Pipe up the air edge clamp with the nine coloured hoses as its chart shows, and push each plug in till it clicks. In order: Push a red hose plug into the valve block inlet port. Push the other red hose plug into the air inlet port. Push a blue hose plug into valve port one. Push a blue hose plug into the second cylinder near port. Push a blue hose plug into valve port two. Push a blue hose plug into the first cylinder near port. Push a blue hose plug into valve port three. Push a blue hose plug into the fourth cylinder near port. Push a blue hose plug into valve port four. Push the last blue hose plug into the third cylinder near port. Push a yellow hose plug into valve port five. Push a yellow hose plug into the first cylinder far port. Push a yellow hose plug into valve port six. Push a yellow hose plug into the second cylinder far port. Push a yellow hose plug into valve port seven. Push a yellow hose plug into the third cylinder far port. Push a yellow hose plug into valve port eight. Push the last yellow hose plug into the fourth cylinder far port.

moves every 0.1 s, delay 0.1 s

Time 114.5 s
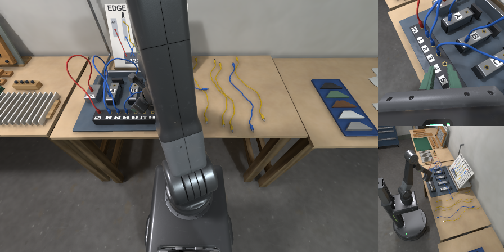C555 R445644374445578530540493591026e487511321 E500555

R529499506500492484500
R531499507501492483500
R532500507501492483500
R532501508500492483500
R532501509500492482500
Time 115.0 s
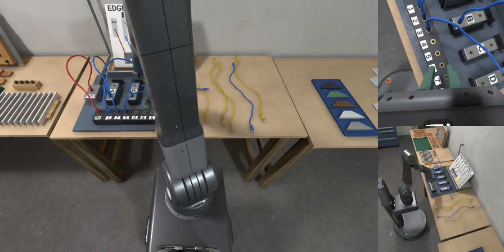C555 R463643379468592523520483596026e487510317 E500555

R533502509500491482500
R533502508500491482500
R533502508500491482500
R532502509500491482500
R532502510500491483500
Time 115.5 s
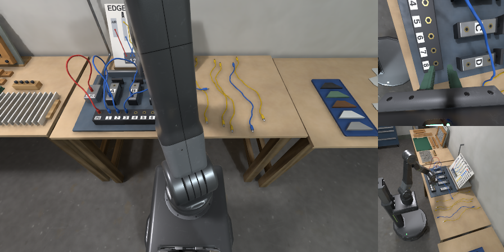C555 R479644383493598519500480598026e487510319 E500555

R533501510500492483500
R533501510501491482500
R532501509500491482500
R532501509500491482500
R532500510500491483500
